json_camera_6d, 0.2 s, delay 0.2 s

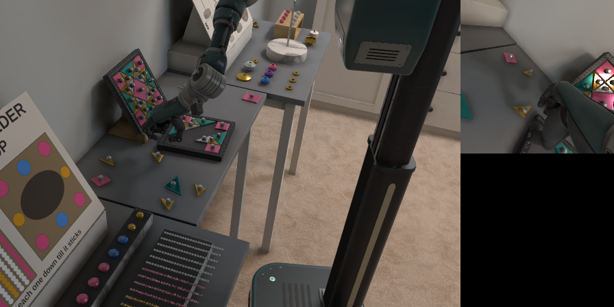R -184 -33 1352, -12 80 59, -99 -12 -5, 14, tips 17 27 106, 17 67 108, 7 44 74, -9 40 65, -22 39 59. Base. Camera 1640, 8 -80 -60
{"arm": {"position": [-0.184, -0.033, 1.352], "rotation": [-0.029, 0.594, -0.804, -0.992, -0.116, -0.051], "gripper": 0.014, "thumb": [0.017, 0.027, 0.106], "index": [0.017, 0.067, 0.108], "middle": [0.007, 0.044, 0.074], "ring": [-0.009, 0.040, 0.065], "little": [-0.022, 0.039, 0.059]}, "base": [0.000, 0.000, 0.000]}

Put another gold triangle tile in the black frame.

{"arm": {"position": [-0.201, -0.005, 1.358], "rotation": [0.028, 0.594, -0.804, -0.992, -0.083, -0.095], "gripper": 0.014, "thumb": [0.018, 0.026, 0.106], "index": [0.018, 0.067, 0.107], "middle": [0.007, 0.044, 0.074], "ring": [-0.009, 0.040, 0.066], "little": [-0.021, 0.039, 0.059]}, "base": [0.000, 0.000, 0.000]}
